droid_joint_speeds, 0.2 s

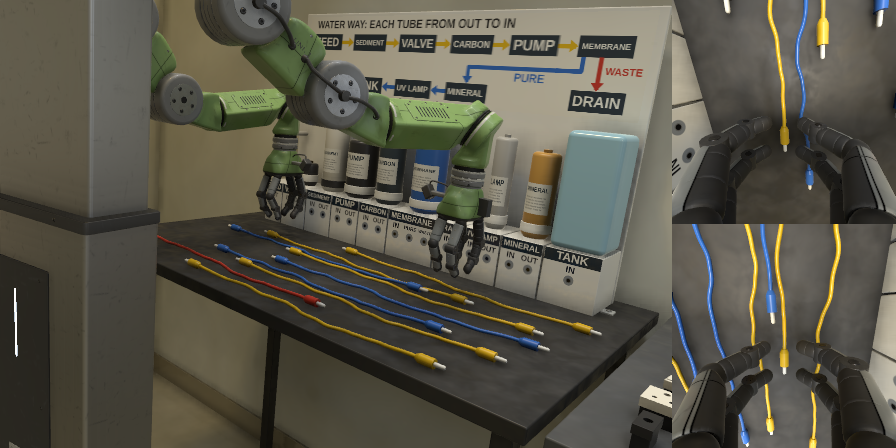R joints 28 -19 60 49 37 -111 20, 429 -372 67, 1 3 -100, 98 -21 0, 28, tips 18 -22 147, 18 22 146, -18 22 147, -18 -22 147. L joints -11 18 8 71 141 120 134, 535 101 68, -1 -3 -100, -96 29 0, 27, tips 18 22 147, 18 -22 147, -18 -22 147, -18 22 147. Torso joints 847. Base. Camera -588 -709 351, 84 49 -21, 52 -85 9

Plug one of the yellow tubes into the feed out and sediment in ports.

[-0.02, 0.03, -0.03, -0.02, -0.02, 0.04, 0.00, 0.78, 0.000, 0.000, 0.000, 0.000, 0.000, 0.000, 0.000, 0.000, 0.000, 0.000, 0.000, 0.000, 0.01, 0.01, -0.03, -0.02, 0.03, -0.06, 0.02, 0.78, 0.000, 0.000, 0.000, 0.000, 0.000, 0.000, 0.000, 0.000, 0.000, 0.000, 0.000, 0.000, 0.000, 0.000, 0.000, 0.00]
